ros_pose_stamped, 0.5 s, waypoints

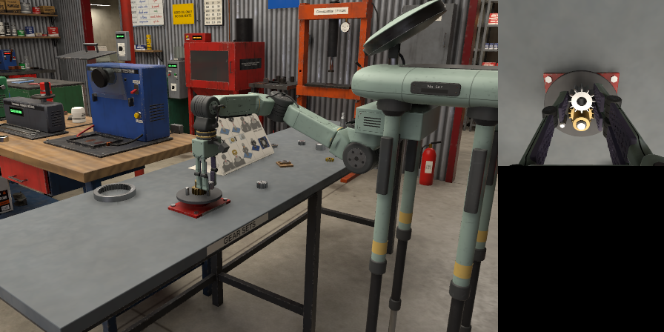R 601 370 934, 0 0 -100, 1 100 0, 38. Base. Camera -277 1337 1379, 57 -77 -29, -81 -59 0
pose: {position: {x: 0.6010, y: 0.3695, z: 0.9336}, orientation: {x: 0.007, y: 1.000, z: -0.002, w: 0.001}}
gripper: {position: 0.0379}
base: {forward: 0.0000, left: 0.0000, turn_left: 0.000}

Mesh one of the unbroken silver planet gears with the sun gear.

pose: {position: {x: 0.6011, y: 0.3690, z: 0.9209}, orientation: {x: 0.007, y: 1.000, z: -0.002, w: 0.000}}
gripper: {position: 0.0287}
base: {forward: -0.0002, left: 0.0002, turn_left: 0.000}
